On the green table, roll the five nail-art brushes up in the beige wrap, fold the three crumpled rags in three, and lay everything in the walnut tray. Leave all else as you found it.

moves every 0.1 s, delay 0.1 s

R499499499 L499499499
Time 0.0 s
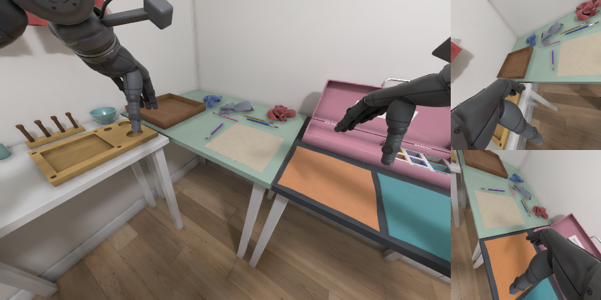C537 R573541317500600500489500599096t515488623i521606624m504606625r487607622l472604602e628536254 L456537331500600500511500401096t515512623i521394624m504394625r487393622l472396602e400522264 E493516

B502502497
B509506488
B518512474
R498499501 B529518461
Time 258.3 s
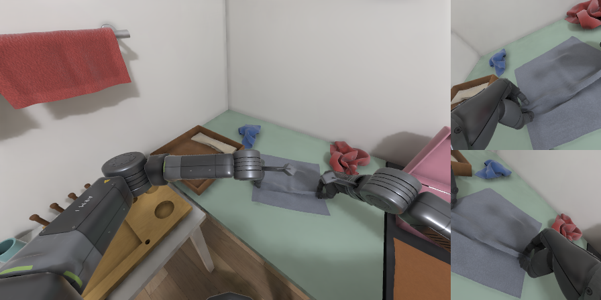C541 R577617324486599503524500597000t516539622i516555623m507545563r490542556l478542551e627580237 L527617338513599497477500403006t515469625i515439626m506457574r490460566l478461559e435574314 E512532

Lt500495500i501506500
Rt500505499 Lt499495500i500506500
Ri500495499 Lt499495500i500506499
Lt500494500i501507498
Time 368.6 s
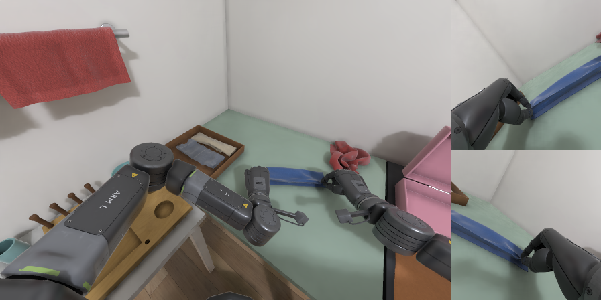C541 R584613332491581557509443582000t510543624i517551625m507545562r490543556l478542551e631577221 L527613339507576564491565424000t515464625i517450625m507455562r490457556l478458551e450569315 E512532

hold
Rt507521491i503480491 L499498498
R499498499t506511495i501489495m500499503r500499502l500499501 Lt502483494i503513494m500501503r500501502l500501501
R499497498t505493499i499507499m500498507r500499504l500499503 L499497497t501501498i500494500m500502507r500502506l501503503
R499496497t505481500i498520500m500500508r500496507l501498507 L499496497t500513499i498481500m500501507l501502507
R499496496t506479501i498523501m500500508r500498507l501499504 L499496496t499516499i496479499m500501508r500501507
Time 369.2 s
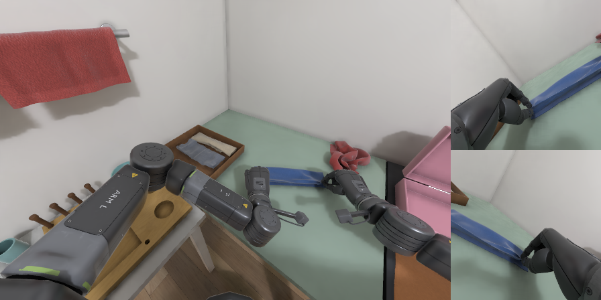C541 R584613332491581557509443582000t510541623i517551625m507544566r490542558l478541552e632577221 L527613339507576564491565424000t516463625i520448626m507456566r490458558l478459552e450568315 E512532

R498497495r500499505 L498496495i497483500m500500506l500500504
R498497493t500493500i499506500m499499503r500501503l500500502 L498497494t500506500i499493500m500500502r500501503
R498497492t500499500i500500499r500500502 L498496493i499499500m500500501l500500502
R498496491i500499500m500500501 L498496491r500500501
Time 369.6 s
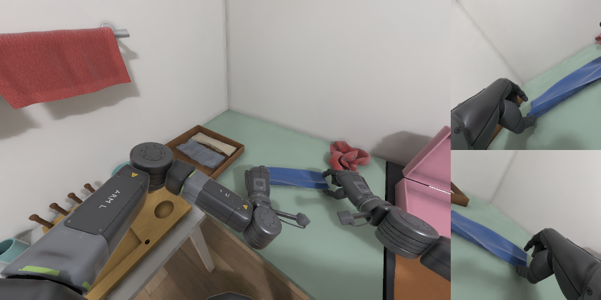C541 R583612330491581557509443582022t515521624i515573625m506543574r490540565l479540557e632575219 L526611337507576564491565424022t515478624i515427625m507457573r490460565l478461558e450568315 E512532

R498496491l500500501 L498496490e503497500
R497495491 L498496491
R498494492i500499500 L498493492
R498491493l501499501 L498490493
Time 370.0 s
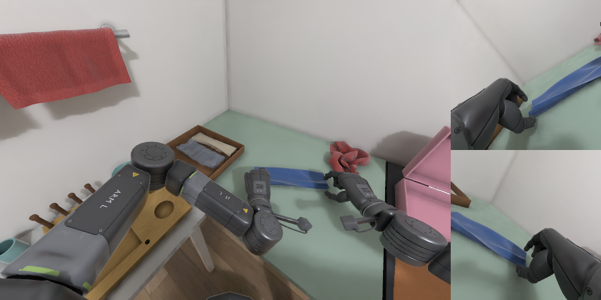C541 R583611327491581558509443582021t515522624i515573625m507543574r490540566l478540559e633574217 L526611334507576564491565424021t515479624i515428625m507457574r490460566l478461560e451568315 E512532

R499488495 L498486495499500500500
R499489498497499499500 L499488498496501501500
R500492500494498500500 L499491500493502501500
R500493502491497500500 L499493502490503502500
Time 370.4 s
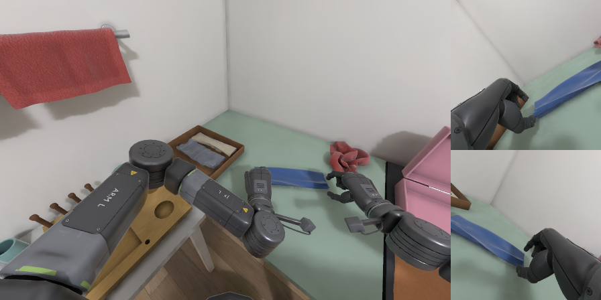C541 R583608325491582557509444582021t515522624i515572625m507543574r490540566l479539560e633572216 L526607332507578563490563423021t515479624i515428625m507457574r490460566l478461560e451566315 E512532

R500493502491496499500 L498493503489504502500
R499492503490495498500 L499492503489505503500e487487502
R500493503490494498500 L499493503489506504500e486486502
R500493504489493498500 L500493504488508505500e486487501
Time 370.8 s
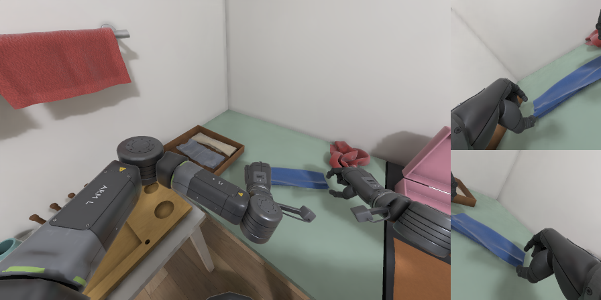C541 R583606326489588546504455589021t515522624i515572625m507543574r490540566l479539560e634569218 L526605333508586551485551415021t515479624i515428625m507457574r490460566l478461560e445563316 E512532

R500494504489492498500 L500494505488508505500e485489501
R499494505489490497500 L500494505489509505500e486488501
R498494505490489496500 L501495505490510506500
R498494505491488495500 L501495505490512507500
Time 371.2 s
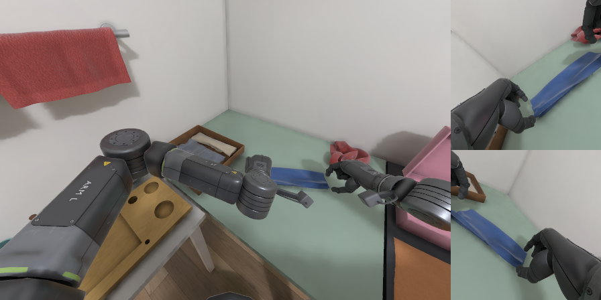C541 R583603327488595529491470595021t515522624i515572625m507543574r490540566l479539560e634565224 L526602334506594534470534411021t515479624i515428625m507457574r490460566l478461560e439556316 E512532

R498495506492487494500e497493519 L502495506491513507500
R499497506493486494500 L502497506492514507500
R498497507493485493500 L502498507493514507500
R498498507494484493500 L502499506495515507500
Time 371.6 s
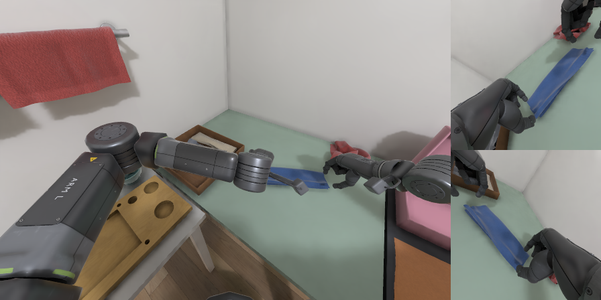C541 R583602329491598518474480595021t515522624i515572625m507543574r490540566l479539560e633564230 L527602336501597523454521414021t515479624i515428625m507457574r490460566l478461560e436553316 E512532

R497498508496483493500 L503499506496516507500
R498499507497483493500 L503500507498517507500
R498500507498483493500 L503500507499518507500
R498500507500482493500 L503502506500518507500
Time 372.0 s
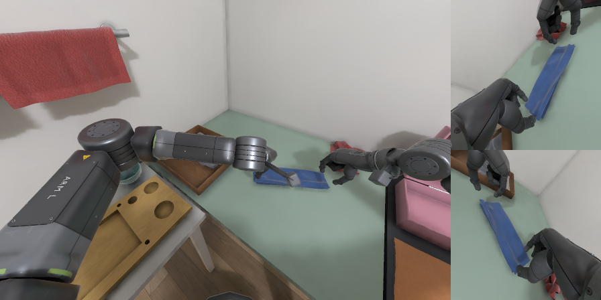C541 R583603332498600509450491586021t515522624i515572625m507543574r490540566l479539560e630564239 L529602339495598517433510427021t515479624i515428625m507457574r490460566l478461560e435551316 E512532

R497501507501481493500 L503503505500518506500e500494500
R498502506502481493500 L503503505501519506500
R497503505502481494500 L502503505502519505500
R498503505503482495500 L502504504503518504500
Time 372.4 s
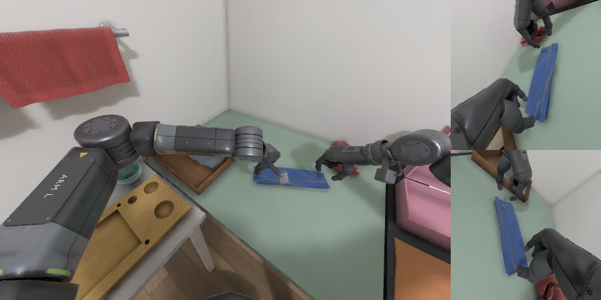C541 R583603335504599511429495571021t515522624i515572625m507543574r490540566l479539560e628565244 L530603341491598520416503446021t515479624i515428625m507457574r490460566l478461560e435549315 E512532

R498504504503482495500 L502505503504518503500
R498504504504482496500 L502504503504518503500
R498504503504482496500 L501504503504518502500
R498504503504483497500e495502508 L501504502504517501500
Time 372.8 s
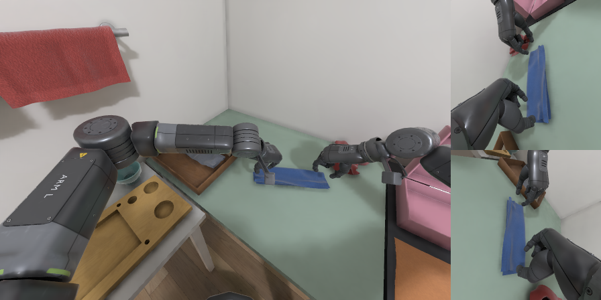C541 R582605337507598517414497551021t515522624i515572625m507543574r490540566l479539560e626567247 L531605343492596527405501468021t515479624i515428625m507457574r490460566l478461560e434550315 E512532

R498504502504483497500e496501508 L501505501504516501500
R498504501504484498500 L501504501504515501500
R498505501504485498500 L500506501503515501500
R499503501504487499500 L500504501503514500500
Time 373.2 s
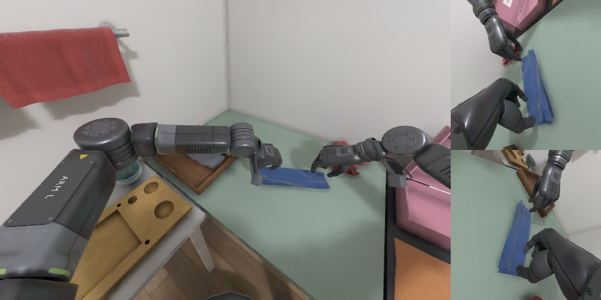C541 R582607338506597523405498530021t515522624i515572625m507543574r490540566l479539560e625568250 L532607344497594533401500489021t515479624i515428625m507457574r490460566l478461560e433551315 E512532

R499503501504488499500 L499504500503513500500e498502499
R499503500503489499500 L499503499503511499500
R499502499503490499500 L499501499503509499500
R499501499502493500500 L499501499502506500500
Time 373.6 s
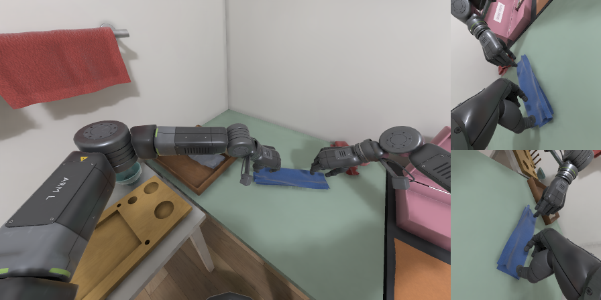C541 R582609339503596528401498516021t515522624i515572625m507543574r490540566l479539560e624569251 L533610345502593536400500505021t515479624i515428625m507457574r490460566l478461560e432553315 E512532

R499500499501497500500
hold
R499499499
L499499499
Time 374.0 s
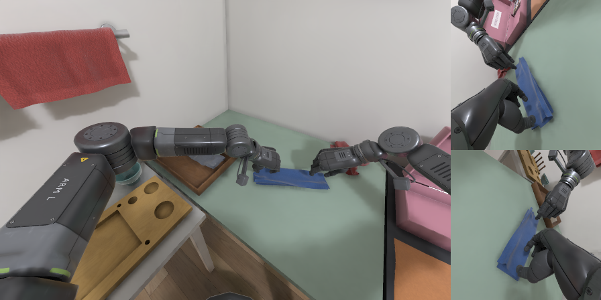C541 R582610339501595530400498510021t515522624i515572625m507543574r490540566l479539560e624570252 L533610345504593538401500510021t515479624i515428625m507457574r490460566l478461560e432553315 E512532

hold
hold
L499500499
L499500498
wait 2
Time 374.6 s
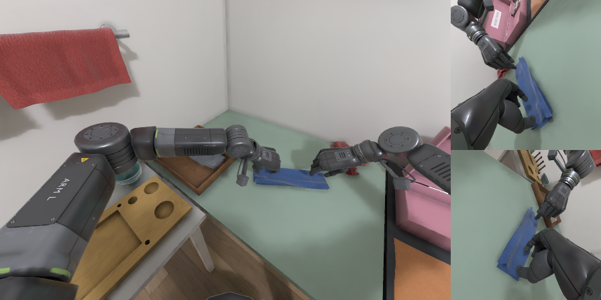C541 R582610339501595530401498510021t515522624i515572625m507543574r490540566l479539560e624570252 L533610344504593538401500510021t515479624i515428625m507457574r490460566l478461560e432553315 E512532

hold
R497509501 L502509502
R495518502 L504517504
R495518501 L503517503499500500500
R497509500 L501508501
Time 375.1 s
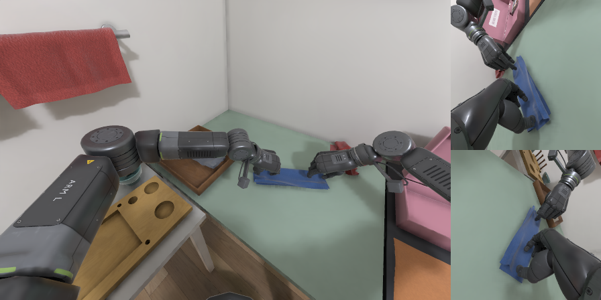C541 R581615340501595530401498510021t515522624i515572625m507543574r490540566l479539560e623571252 L534615345504593538401500510021t515479624i515428625m507457574r490460566l478461560e433556315 E512532

R498502499 L500502499
R499501498 L499501498
R499501499
hold
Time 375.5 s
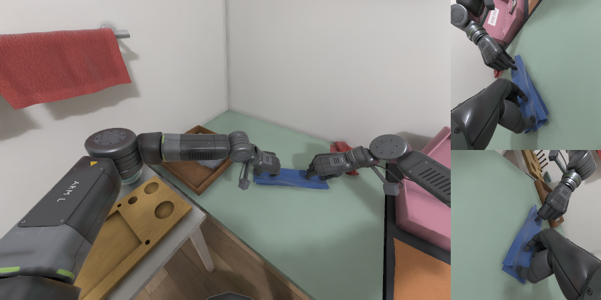C541 R581616340501595530401498510021t514522624i515572625m507543574r490540566l479539560e623573252 L534617346504593537401500510021t515479624i515428625m507457574r490460566l478461560e434557316 E512532

hold
R498500500500500499500t501504500i500495500 L500500499t500495500i500504500
L501500499
R497500500500500499500t501504500i500495500 Li500504500
R497500499t501504500i500495500 L501500499t501496500i500505500
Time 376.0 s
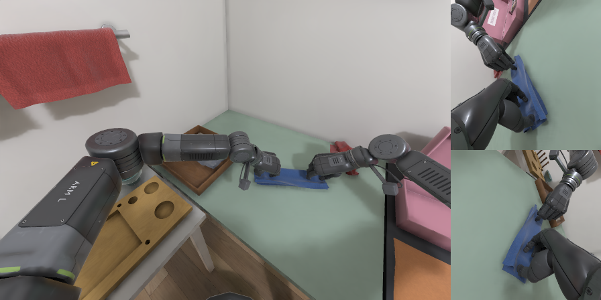C541 R580616340503595530401499510017t514524624i515568625m507543574r490540566l479539560e623573252 L535617346504593537401500510017t514475624i515430625m507457574r490460566l478461560e434557316 E512532

R496500499t501504500i500495500 Lt501496500
Rt501504500i500494500 L501500499t501496500i501505500
R497500500t501505500i501494500 L501500500t501495500i501505500
R497500500t501505500i501494500 L501500500i501505500
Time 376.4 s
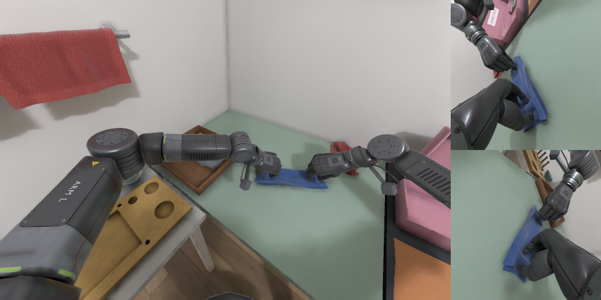C541 R580616340503595530401500510011t514527624i515562626m507543574r490540566l479539560e622573253 L535617345504593537401500510011t514472624i515435626m507457574r490460566l478461560e435558316 E512532

R496500500t501505500i501494500 Lt501495500i501505500
Rt501505500i501493500 L500500499t500495500i500506500
R496500499t501506500i501493500 L500500499t500495500i500507500
Rt501506500i501493499 L501500499t501495500i501507500
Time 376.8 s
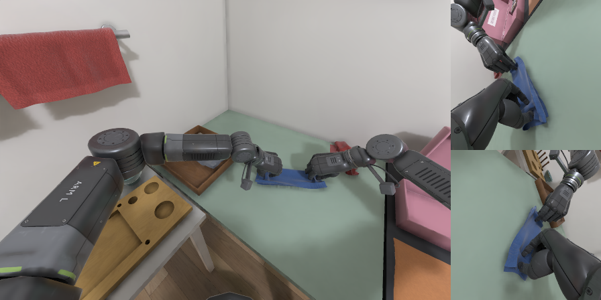C541 R579616341503595530401500510004t514531625i516556627m507543574r490540566l479539560e622573253 L536617345504593537401500510004t514467625i515439626m507457574r490460566l478461560e435558316 E512532

R497501500t501506500i501492498 Lt501494500i501508499
R497501500t501507499i501493498 L500501500i501509499
Rt501508499 L500501500t500494499i501509498
R497501499t501508499 L500501500t500492499i500504499
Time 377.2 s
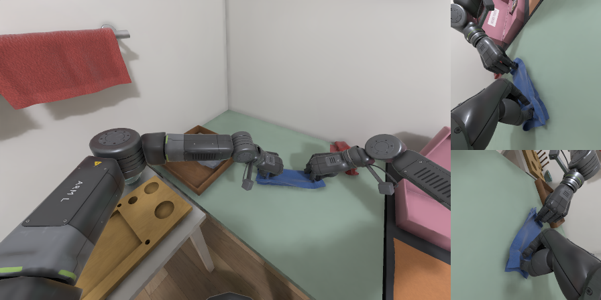C541 R578616341503595530401500510000t514535625i517550625m507543574r490540566l479539560e622573253 L537617345504593537401500510000t514465625i516444627m507457574r490460566l478461560e436558316 E512532

R497501500t501506499i500497499 L500501500t501494498i501506498
R497501500t502510497i501492497m500500498r500500498l500501499 L500500500t502490497i502511497m500500499r500500499l500500498
R497501500t503514495i502487495m500500497r500500497l500500497 L501500499t502487495i502515495m500500497r500500497
Rm500500497l501500497 Ll501500497
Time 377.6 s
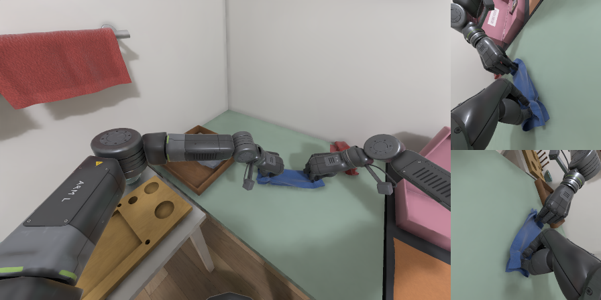C541 R577616341503595530401500510000t513536625i517550625m507544573r490540565l479539558e622573253 L537617345504593537401500510000t514462625i516447626m507457573r490460565l478461559e437558316 E512532

R497500499m500500497r500500497l501500497 L501500499i502514495m500500497r500500497
R497500499m500500497r500500497l501501497 Lm500500497r500500497l501499497
Rm500500497 Lm500500497
Rm500500497r500500497l500500498 L500500499m500500497r500500497l500500498
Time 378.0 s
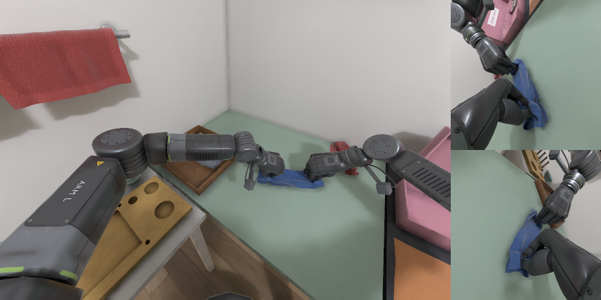C541 R577616341503595530401500510000t514536625i517550625m507544569r490540561l479540555e622573253 L538617345504593537401500510000t514462625i516447626m507457569r490460561l479460555e437558316 E512532

Rm500500497l500500498 Lm500500497r500499497l500500498
Rm500500497r500501497l500500498 Lm500500497l500500498
Rm500500497l500501498 Lm500500497r500499497l500499498
Rm500500497 Ll500499498
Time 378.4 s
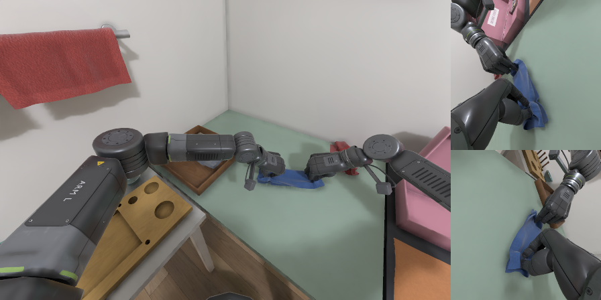C541 R577616341503595530401500510000t514536625i517550625m507544566r490540558l479540553e622573253 L538617345504593537401500510000t514462625i516447626m507457565r490459559l479460553e437558316 E512532

Rm500501498r500501499l500501499 Lm500499498r500499498
Rl500501499 Ll500499499
Rm500501499r499501499 Lm500499499r500499499
Rr499501499 Lr500499499
hold
Rr500502499
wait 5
R498497500 L499497500
R498493500t503521493i503482492m500500501r500499501 L499493500t503480493i504520492m500500501r499500501
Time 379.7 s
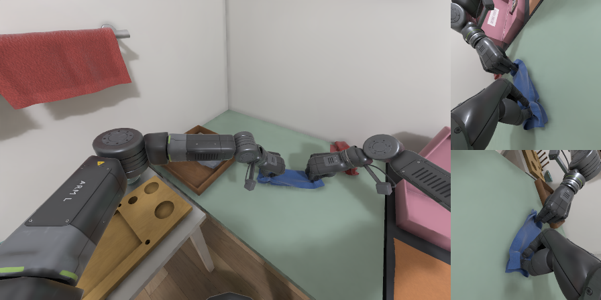C541 R577616341503595530401500510000t514536625i517550625m507545563r490543556l478542551e622573254 L538617345504593537401500510000t514462625i516447626m507455563r490457556l478458551e437558316 E512532

R499487500t504528488i505475487 L499486500t504473489i505527487
R499481499t504528488i505474487 L499481499t504472488e499488500
R499476498t504528488r500501499 L499476499i506528486m500500499r500499499e499485500
R499476499m500500499 L498477499
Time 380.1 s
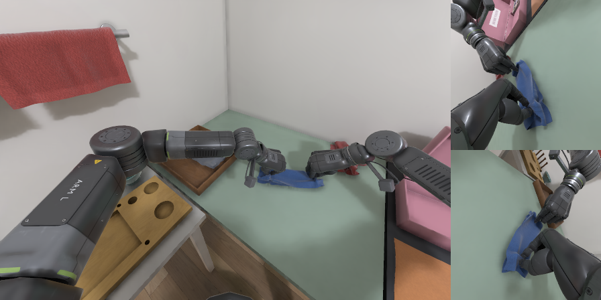C541 R577612341503595530401500510000t514537625i517549625m507545563r490542557l478542551e622571253 L538612345504593537401500510000t514462625i517447626m507455564r489458557l478458551e437555316 E512532

R500484499t504530488i505474486 L499483499
R499492500 L499493499
hold
hold
